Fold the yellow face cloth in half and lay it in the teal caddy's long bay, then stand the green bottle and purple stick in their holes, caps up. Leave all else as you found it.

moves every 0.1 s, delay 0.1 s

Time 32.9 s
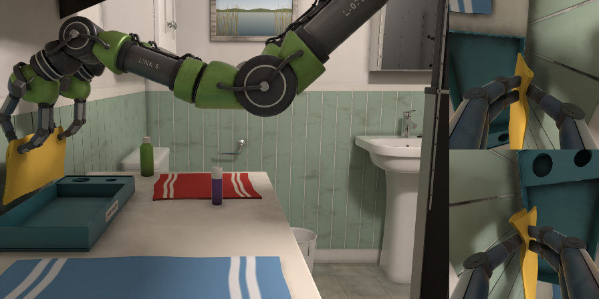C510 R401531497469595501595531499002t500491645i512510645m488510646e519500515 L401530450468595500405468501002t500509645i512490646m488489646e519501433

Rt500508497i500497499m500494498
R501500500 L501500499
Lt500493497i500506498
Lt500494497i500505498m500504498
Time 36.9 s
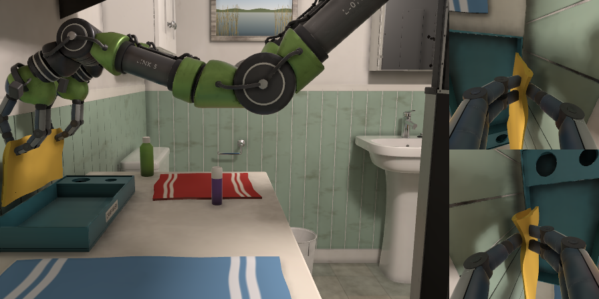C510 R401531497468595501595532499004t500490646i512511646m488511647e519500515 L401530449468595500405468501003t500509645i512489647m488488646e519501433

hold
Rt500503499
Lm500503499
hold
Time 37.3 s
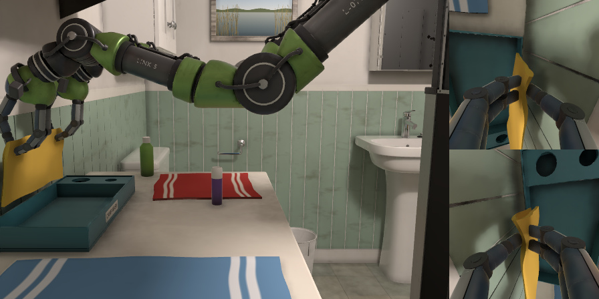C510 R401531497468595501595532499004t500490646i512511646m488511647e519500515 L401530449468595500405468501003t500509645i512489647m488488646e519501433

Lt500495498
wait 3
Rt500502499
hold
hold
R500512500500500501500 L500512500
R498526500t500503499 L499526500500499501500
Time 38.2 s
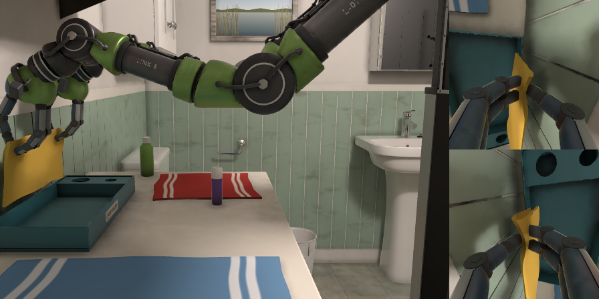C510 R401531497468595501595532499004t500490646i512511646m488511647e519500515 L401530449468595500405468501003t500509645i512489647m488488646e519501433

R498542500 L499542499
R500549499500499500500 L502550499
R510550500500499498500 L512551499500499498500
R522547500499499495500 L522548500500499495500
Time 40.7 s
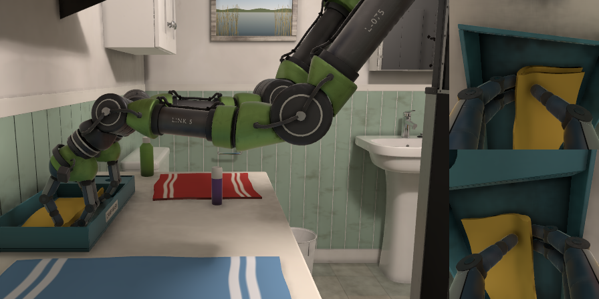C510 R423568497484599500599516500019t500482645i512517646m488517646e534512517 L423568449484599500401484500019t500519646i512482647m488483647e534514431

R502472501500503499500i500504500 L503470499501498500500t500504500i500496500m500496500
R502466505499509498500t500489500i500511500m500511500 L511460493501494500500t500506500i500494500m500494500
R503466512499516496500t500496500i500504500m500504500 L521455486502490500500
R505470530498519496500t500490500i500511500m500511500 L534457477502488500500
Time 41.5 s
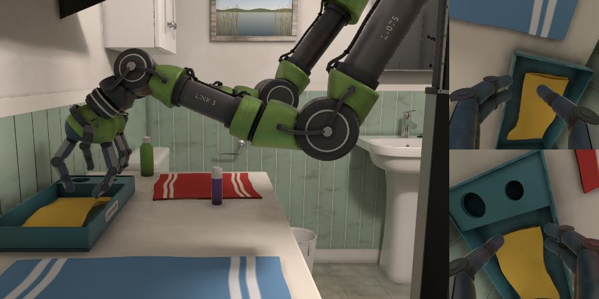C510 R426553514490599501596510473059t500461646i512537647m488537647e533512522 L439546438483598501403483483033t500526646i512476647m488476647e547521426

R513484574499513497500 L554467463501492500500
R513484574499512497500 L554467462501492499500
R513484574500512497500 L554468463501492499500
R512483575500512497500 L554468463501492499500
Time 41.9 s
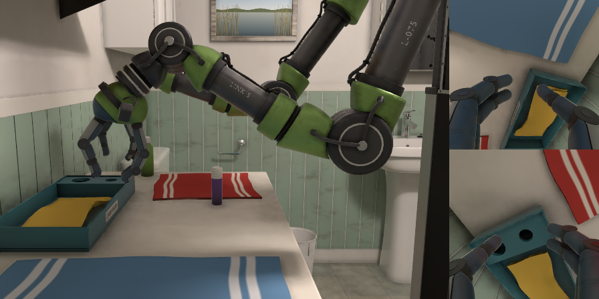C510 R430548537493600501591506460062t500460646i512539647m488539646e534513530 L455536427482598501405483474033t500526646i512476647m488476647e558525423

R512483574500513497500 L552469464501493499500
R512483575499513497500 L546473468501494499500
R513483574499513497500 L537478474500495500500
R512484574499513497500 L525486483
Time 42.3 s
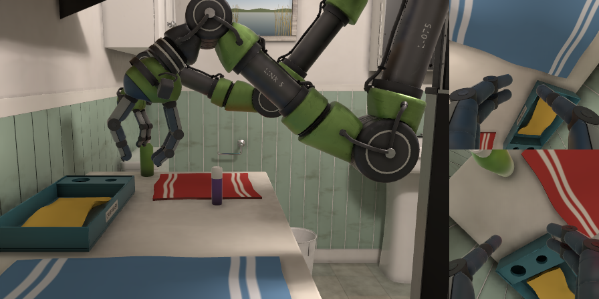C510 R433543561497600500585503447062t500460646i512539647m488539646e532512538 L470528416482598501407483468033t500526646i512476647m488476647e565527420

R512484572500512497500 L513492491500498500500
R510486564500511497500 L506497496500499499500
R509488552500509498500 L502499499
R506492533
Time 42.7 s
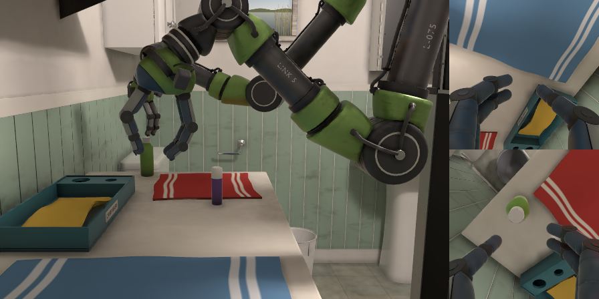C510 R436539581500600500578500437062t500460646i512539647m488539646e530508547 L473526414483598500407484466033t500526646i512476647m488476647e567527420

R504495517
R503497506
hold
hold
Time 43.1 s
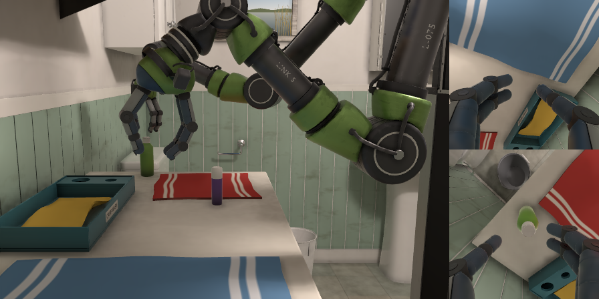C510 R437537586500600500576500435062t500460646i512539647m488539646e529508549 L473526414483599500407484466033t500526646i512476647m488476647e566527420

hold
R502511497
R503522494t500501500i500499500m500499500
R503535494t500504500i500497500m500497500
R502540496t500503500
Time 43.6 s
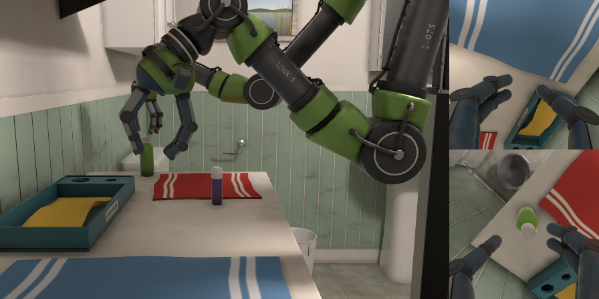C510 R438541585500600500576500435061t500460646i512539647m488538646e531509548 L473526414483599500407484466033t500526646i512476647m488476647e566527420

R502540498t500506499i500495500m500495500
R501535499t500516496i500487498m500487498
R501523499t500504500i500497500m500497500
Rt500498501
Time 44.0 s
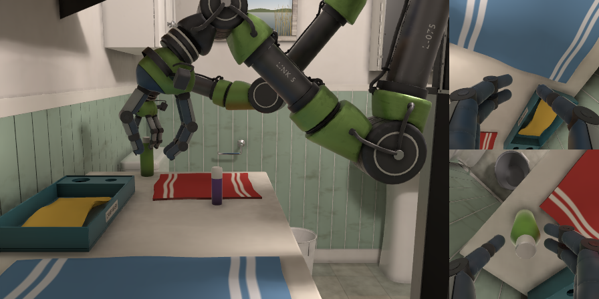C510 R438553584500600500576500435043t500471644i512530646m488530646e533511547 L473526414483599500407484466033t500526646i512476647m488476647e566527420

hold
Rt500503501i500496501m500496501
Rt500505500i500495500m500495500
R501499500
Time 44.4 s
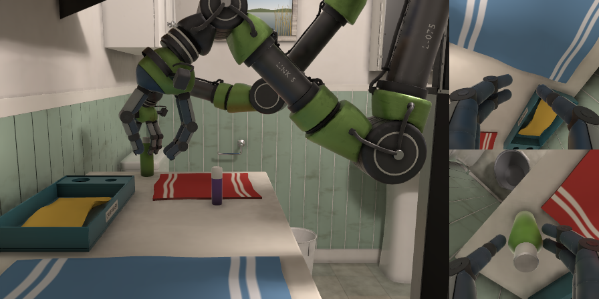C510 R438556584500600500576500435045t500468646i512531647m488531647e533511547 L473526414483599500407484466033t500526646i512476647m488476647e566527420

Rt500505500i500495500m500495500
Rt500507498i500494499m500494499
Rt500517495i500487497m500487497
Rt500525490i500481494m500481494
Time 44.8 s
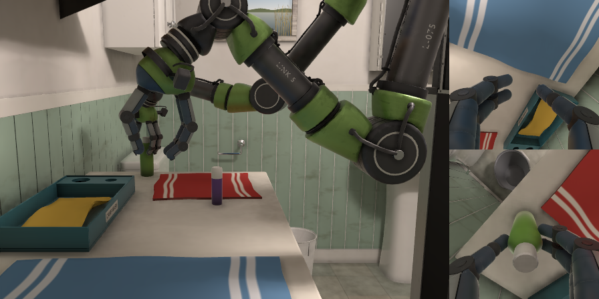C510 R438556584500600500576500435036t500474645i512527647m488526647e533511547 L473526414483599500407484466033t500526646i512476647m488476647e566527420

Rt500521492i500483494m500483494
Rt500519493i500482495m500483495
Rt500517494i500483495
Rt500517495i500484496m500484496
Rt500516495i500485496m500485496
hold
Rm500486496
Rt500516495
R501498499t500515495i500486496
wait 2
R501484499500499500500
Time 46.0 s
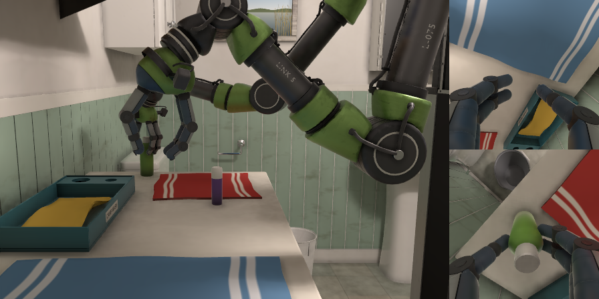C510 R438556584500600500576500435035t500475645i512526647m488526646e533511547 L473526414483599500407484466033t500526646i512476647m488476647e566527420

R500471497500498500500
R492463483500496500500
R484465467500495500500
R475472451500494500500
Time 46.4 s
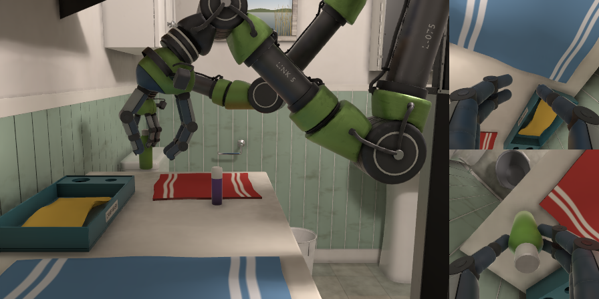C510 R436547581500600500578500438035t500475645i512526647m488526646e531510546 L473526414483599500407484466033t500526646i512476647m488476647e566527420

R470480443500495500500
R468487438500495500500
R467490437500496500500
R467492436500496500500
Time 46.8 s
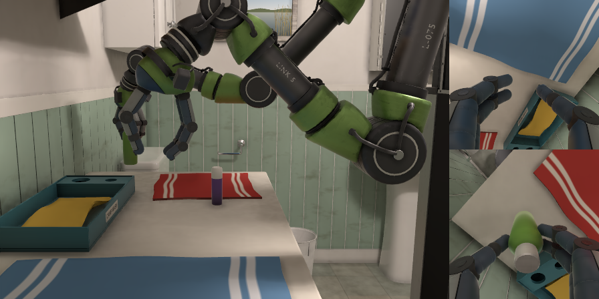C510 R426542563500600500582500442035t500475645i512526647m488526646e524505540 L473526414483599500407484466033t500526646i512476647m488476647e566527420

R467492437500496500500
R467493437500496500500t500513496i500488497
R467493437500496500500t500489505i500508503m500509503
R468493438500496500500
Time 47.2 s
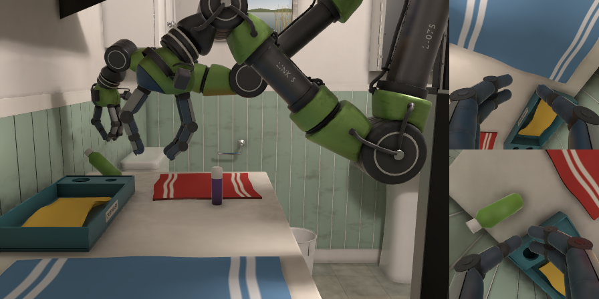C510 R415540543501600500584500446009t500488641i512514644m488514643e515497532 L473526414483599500407484466033t500526646i512476647m488476647e566527420

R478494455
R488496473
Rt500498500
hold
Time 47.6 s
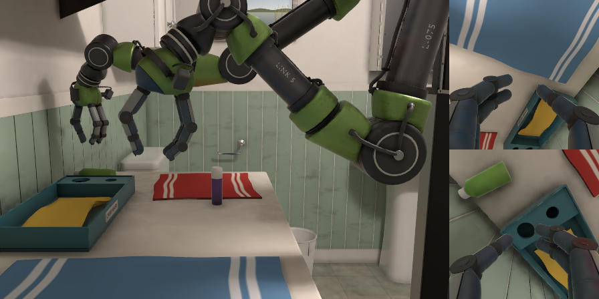C510 R409539532501600501585500448031t500476646i512523647m488524646e510490526 L473526414483599500407484466033t500526646i512476647m488476647e566527420

hold
hold
R506504504499505502500t500494500i500506500m500506500
R510508508498511505500t500486500i500514500m500514500
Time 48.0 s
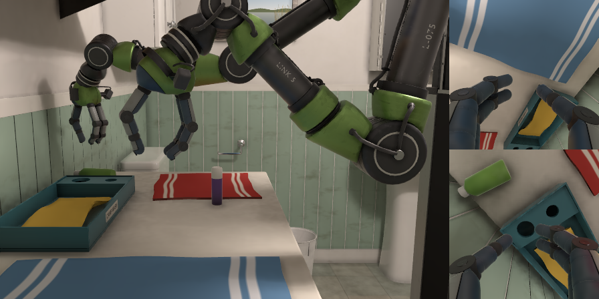C510 R409539532500600500585500447033t500474645i512524647m488524646e510490526 L473526414483599500407484466033t500526646i512476647m488476647e566527420

R511513515496520509500t500484500i500516500m500516500
R508515520495526512500
R503516523494530514500
R499516525494531515500
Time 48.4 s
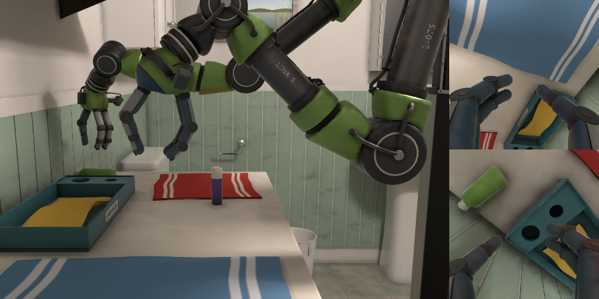C510 R411544537489599497570505428063t500459645i512539647m488539646e516497528 L473526414483599500407484466033t500526646i512476647m488476647e566527420

R496514525494532516500
R496513524494532516500
R496512524494531516500
R497512525494531517500
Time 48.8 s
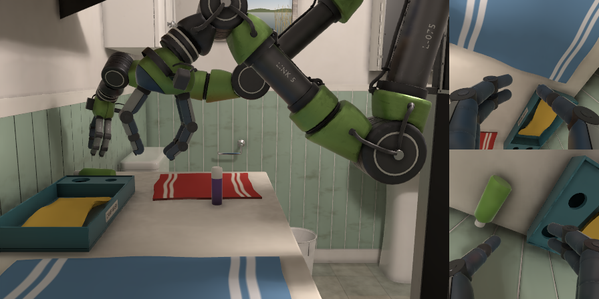C510 R409548544471596497540509409064t500459645i512540647m488540646e519501530 L473526414483599500407484466033t500526646i512476647m488476647e566527420

R497512526494531517500
R498513526494531517500
R499513527494531517500
R500514527494531517500
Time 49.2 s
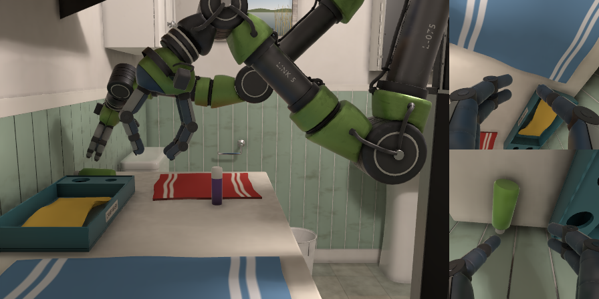C510 R407552553454589503506507400065t500459645i512540647m488540646e521503531 L473526414483599500407484466033t500526646i512476647m488476647e566527420

R501515526495527515500
R503514523496522513500
R503510516498514508500
R503505509499508505500
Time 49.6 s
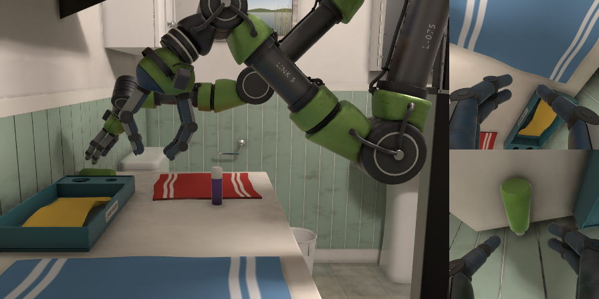C510 R407557560444582512480501402065t500459645i512540647m488540646e522504533 L473526414483599500407484466033t500526646i512476647m488476647e566527420

hold
hold
hold
R501499500
R501501500
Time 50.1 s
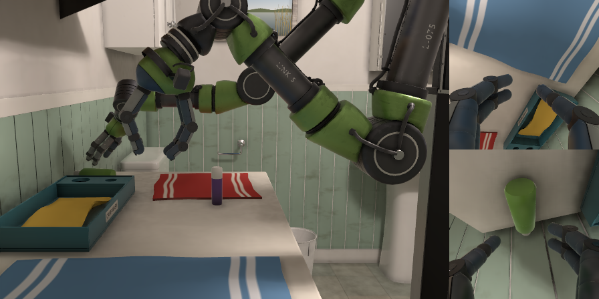C510 R408557561442581514477500403065t500459645i512540647m488540646e522504533 L473526414483599500407484466033t500526646i512476647m488476647e566527420

R501510500
R501520500500500499500t500501500i500499500m500499500
R502528499t500504500i500497500m500497500
R501530499t500503500
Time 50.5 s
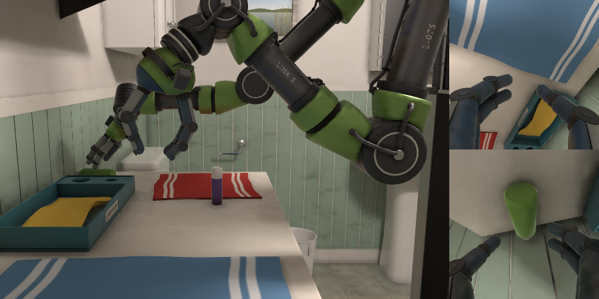C510 R407562561443581514477500403063t500459645i512539647m488540646e521503533 L473526414483599500407484466033t500526646i512476647m488476647e566527420

R502528499t500506500i500495500m500495500
R501523500t500516497i500487498m500487498
R502515500t500504500i500497500m500497500
Rt500498500
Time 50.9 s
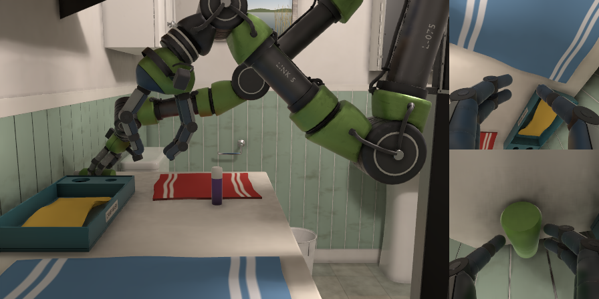C510 R407571561443581514477500403043t500471644i512530646m488530645e518500533 L473526414483599500407484466033t500526646i512476647m488476647e566527420

Ri500505501
Rt500504501i500496501m500496501
Rt500505500i500495500
Rt500506500
